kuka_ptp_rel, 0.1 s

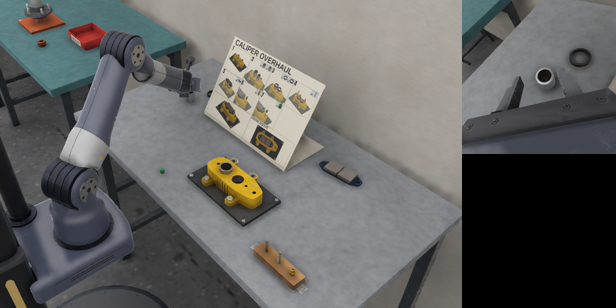R joints -23 53 74 82 22 82, 657 339 73, 51 61 -60, 76 -65 -1, 58. Torso joints 495. Base. Camera -194 -954 1043, 49 59 -64, 77 -63 0

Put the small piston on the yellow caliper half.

PTP_REL {A1 0.01, A2 0.26, A3 -0.42, A4 -0.40, A5 0.04, A6 0.42}
